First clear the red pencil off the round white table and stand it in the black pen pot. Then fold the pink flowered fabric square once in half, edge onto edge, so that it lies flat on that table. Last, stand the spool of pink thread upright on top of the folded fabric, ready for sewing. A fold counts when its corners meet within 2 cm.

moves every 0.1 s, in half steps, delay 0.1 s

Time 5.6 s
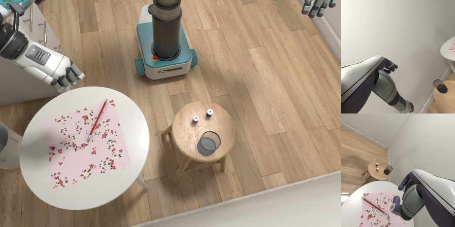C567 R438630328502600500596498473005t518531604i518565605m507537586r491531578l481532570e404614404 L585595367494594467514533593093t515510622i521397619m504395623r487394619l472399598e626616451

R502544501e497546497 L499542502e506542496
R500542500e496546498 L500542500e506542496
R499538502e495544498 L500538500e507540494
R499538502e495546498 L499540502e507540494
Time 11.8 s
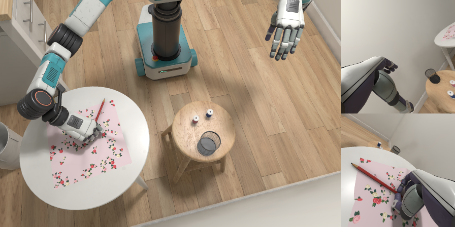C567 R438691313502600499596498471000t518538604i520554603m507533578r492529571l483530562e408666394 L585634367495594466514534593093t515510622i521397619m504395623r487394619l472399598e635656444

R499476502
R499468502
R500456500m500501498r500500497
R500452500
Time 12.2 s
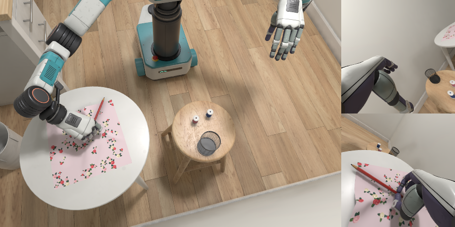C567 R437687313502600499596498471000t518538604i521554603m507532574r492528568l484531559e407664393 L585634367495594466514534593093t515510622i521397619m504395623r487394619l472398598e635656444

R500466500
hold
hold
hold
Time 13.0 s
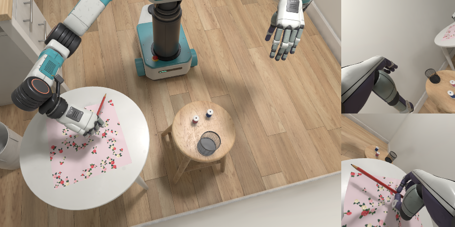C567 R444676312502600491597496476000t518538604i521554603m507533573r492528567l484531559e408662391 L585634367495594466514534593093t515510622i521397619m504395623r487394619l472399598e635656444

R601464495469482497500
R601468495469484497500
R601474495469486497500
R603478496467484496500
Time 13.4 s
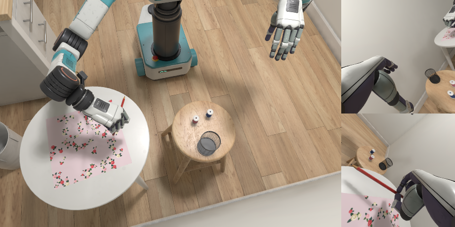C567 R466669310507595469599490490000t518538604i521554603m507533573r492528567l484531559e413666389 L585634367495594466514534593093t515510622i521397619m504395623r487394619l472398598e635656444

R605480495467484496500
R605482495469484497500
R607486496468484499500 L501500503
R605488495466484498500
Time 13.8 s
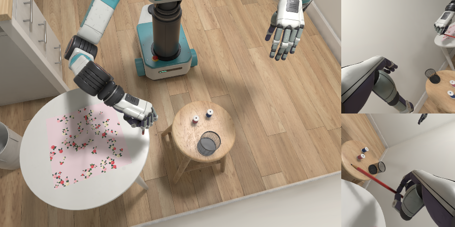C567 R489664308513584448599487504000t518538604i521554603m507533573r492528567l484531559e422670385 L585634367495594466514534593093t515510622i521397619m504395623r487394619l472399598e635656444

R605490495467484496500
R605492495469486497500
R605498495468486499500t502504498i500496497r500501498
R605500497466484498500
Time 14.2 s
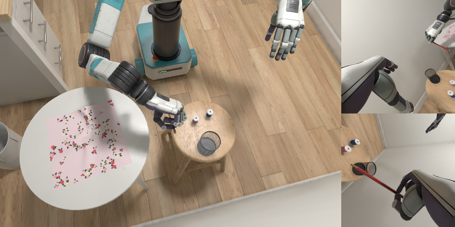C567 R513662306521569431598489518000t518538604i521554603m507533573r492528567l484531559e434675382 L585634367495594466514534593093t515510622i521397619m504395623r487394619l472399598e635656445

R605506497466484498500 L500498500
R605510495466486498500
R603516496466486498500
R596522497468484499500
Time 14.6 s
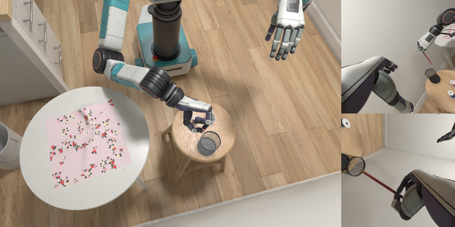C567 R537663304530550419595494532000t519538604i520553602m507533573r492529567l484531559e446678380 L585634367495594466514534593093t515510622i521397619m504395623r487394619l472399598e635656445

R576526497472488498500
R553524500481492498500
R528516502490496498500
R505504502 L498498504
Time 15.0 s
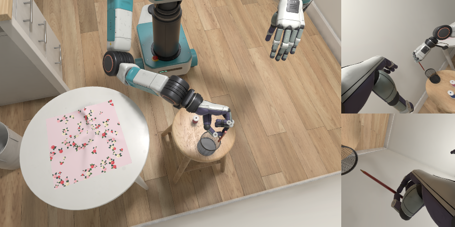C567 R552668303537535414592500540000t519538604i520553602m507533573r492529567l484531559e456681381 L585634367495594466514534593093t515510622i521397619m504395623r487394619l472399598e635656444

R499500502
L500500500
R503498499 L500498500
hold
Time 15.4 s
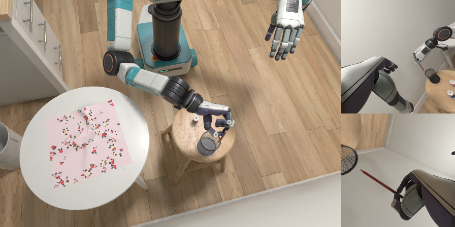C567 R552668304538534414592499540000t519538604i520553602m507533573r492529567l484531559e456682382 L585634367495594466514534593093t515510622i521397619m504395623r487394619l472398598e635656445

R499498502502500501500 L502498501
R496502500511500505500t499505497i500497499r499500497
R490504498520500509500e508486488 L497500501
R490512498527500512500 L497500501
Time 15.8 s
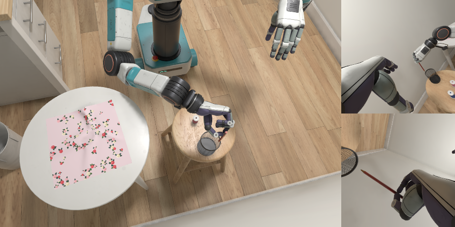C567 R552669303537539416592500540000t519538605i520553602m507533573r492529567l484531559e456681381 L585634367495594466514534593093t515510622i521397619m504395623r487394619l472398598e635656445

R490522498529500513500
R493548497522500510500
R496574498513500506500
R497588501
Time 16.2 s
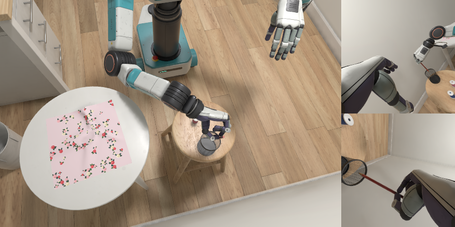C567 R550678303533556424592500540000t518538605i520554603m507533573r492529566l483531559e458678378 L585634367495594466514534593093t515510622i521397619m504395623r487394619l472398598e635656444

R499584502
R499574502500500500500
R500558500
R500538500
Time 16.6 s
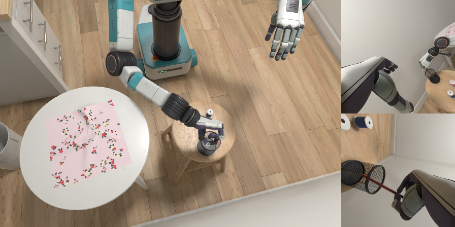C567 R550695303533558425592500540000t518538605i520554603m507533573r492529566l483531559e458684383 L585634367495594466514534593093t515510622i521397619m504395623r487394619l472399598e635656444

R499522502t500504497i500497498r500500498l500500501
R499508502t500501499i500499499r500500499l500500501
Rt500499500i500501500r500500501l501500500
Rr500500501l501500500
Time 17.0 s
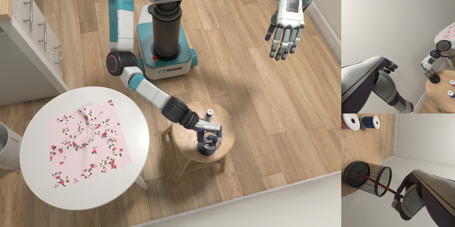C567 R550700303533558425592500540000t518538604i520554603m507533573r492529566l483531559e458686384 L585634367495594466514534593093t515510622i521397619m504395623r487394619l472399598e635656444

Rt500498500r500500499
Rt500497500i499505501m500500504r500500503l500500504
Rt500494500i499508502m500501507r499501506l499500506
Rt499492499i498511502m500502506l499500505
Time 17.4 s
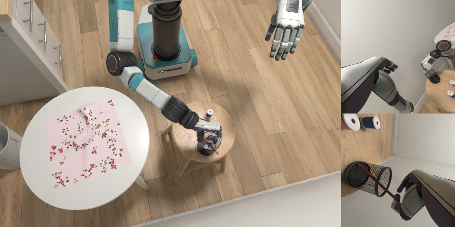C567 R550700303533558425592500540000t518535604i519556603m507533574r492529569l483531560e458686384 L585634367495594466514534593093t515510622i521397619m504395623r487394619l472399598e635656444

Rt499490501i499511502m500502508r499502506l500499506
Ri499508501m500502507r500502504l500500505
R502498501t500497500r500501503
Rr500501502l500501503 L500500500
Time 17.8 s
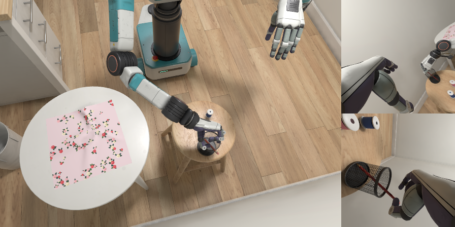C567 R550700303533558425591500540012t517525605i518569606m507535584r491531576l482530567e458686384 L585634368495594466514534593093t515510622i521397619m504395623r487394619l472398598e635656445

R498498499t500501499m499501502 L500498500
Rr500500501l500501502 L500498500
Rl500501502
Rm500500501
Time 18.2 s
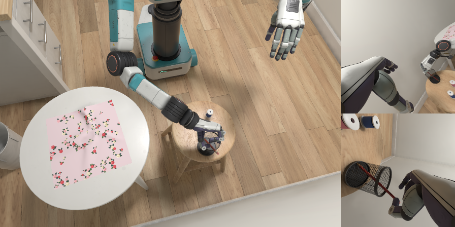C567 R550700303533558425592500540012t517526604i518569606m506536586r491531578l482531569e458685384 L585634367495594466514534593093t515510622i521397619m504395623r487394619l472399598e635656445

hold
Rl500501501
hold
hold
R503500503
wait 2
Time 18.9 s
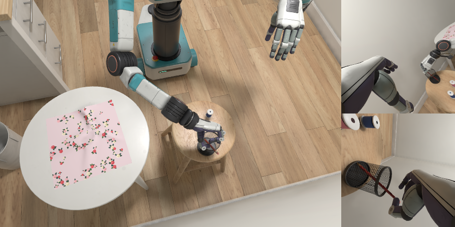C567 R550700303533558425592500540012t517526604i518569606m506536587r491531578l482532570e458686384 L585634367495594466514534593093t515510622i521397619m504395623r487394619l472399598e635656445

hold
R499486522
R497472545
R494450552
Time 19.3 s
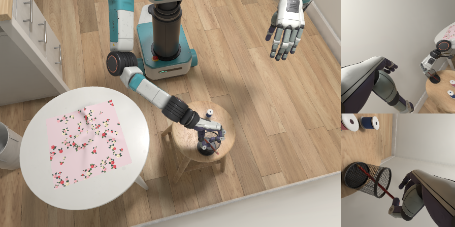C567 R550699305533558425592500540012t517526604i518569606m506536587r491531578l482532570e458686385 L585634367495594466514534593093t515510622i521397619m504395623r487394619l472399598e635656445

R495430550 L499498502
R497418540
R499418526
R501446512
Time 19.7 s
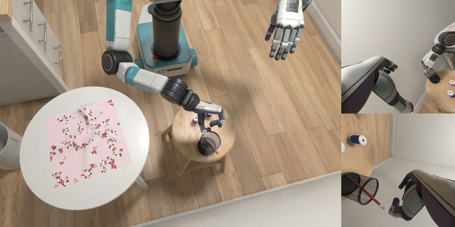C567 R549685316533557425592500540012t517526604i518569606m506536587r491531578l482532570e453686386 L585634367495594466514534593093t515510622i521397619m504395623r487394619l472399598e635656445

hold
R500498500
hold
hold
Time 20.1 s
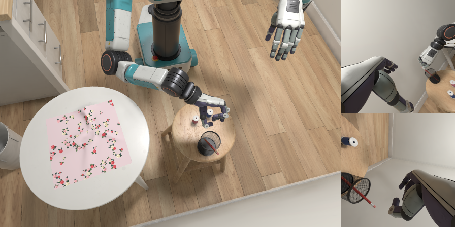C567 R549679317533558425592500540012t517526604i518569606m506536587r491531578l482532570e453684383 L585634367495594466514534593093t515510622i521397619m504395623r487394619l472399598e635656445

R497498501e503506503
hold
hold
Lm500501500
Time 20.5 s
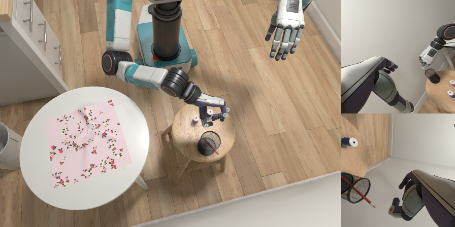C567 R549679317533558425592500540012t517526604i518569606m506536587r491531578l482532570e454685384 L585634367495594466514534593093t515510622i521397619m504395623r487394619l472399598e635656444

Li498500500m500512501r500507502l500501501
Li496500500m500542493r500531502l501516506
Li495500500m501556481r502561485l505545503
R500500500 Lm502553469r503565461l508561485
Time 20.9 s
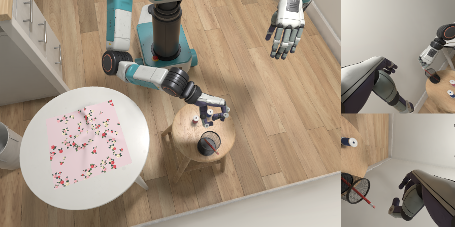C567 R549678317533558425592500540012t517526604i518569606m506536587r491531578l482532570e454685384 L585634368495594466514534593092t515510622i520397619m504409624r487403622l472402600e635656445

R498500499 Lm502530474r502544457l508551470
Li499500500m501512484r501517470l506527472
Lm501505492r501503492l503509483
R499498502 Lm500503493r501501497l502503492
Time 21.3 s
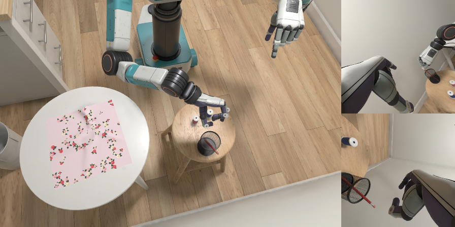C567 R549679317533558425592500540012t517526604i518569606m506536587r491531578l482532570e454685384 L585634367495594466514534593066t515510622i516397619m506461594r490468582l479464580e635656444

Rt500499501i500501502 Lr501500498l502502494
R502498501t501494507i499509509m499506511 L501498503r500500498l502501497
Rt500482515i499520514m498523527 Lm500500499r500500498l501500498
Rt500473516i502528511m498552535
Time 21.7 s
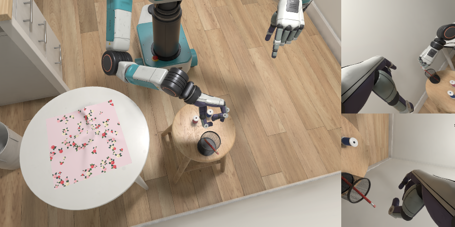C567 R549679317533558425592500540014t518525606i517572608m506537589r491531578l482532570e454685384 L585634367495594466514534593065t515510622i516397619m506464587r491468578l481468571e635656444

Rt496471511i506522506m500560526
Rt499481504i505515500m501547511 Ll501500500
Rt500489500i505506499m502526500
Rt502495500i502503499
